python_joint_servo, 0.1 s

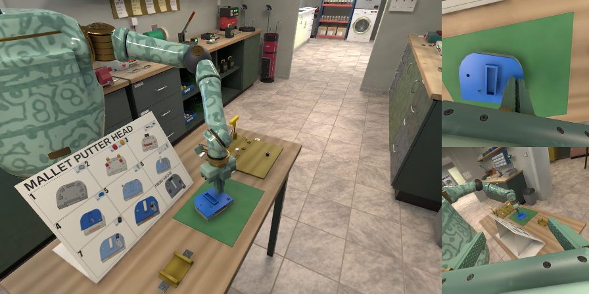R joints 3 59 27 120 -77 92 -64, 347 -283 432, 23 94 -26, 95 -28 -14, 110. L joints 82 51 -117 80 -109 63 -169, 462 375 35, 0 1 -100, 6 100 1, 3. Torso joints 447. Base. Camera 939 -11 622, -64 53 -56, 65 76 -1
right.servo_j([0.061, 1.023, 0.479, 2.091, -1.341, 1.612, -1.119])
right.gripper.move(0.110)
left.servo_j([1.426, 0.890, -2.043, 1.393, -1.896, 1.098, -2.951])
left.gripper.move(0.003)
torso.move(0.447)
base.move(0.000, 0.000, 0.000)

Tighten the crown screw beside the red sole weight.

left.servo_j([1.425, 0.888, -2.042, 1.390, -1.895, 1.098, -2.953])
left.gripper.move(0.015)
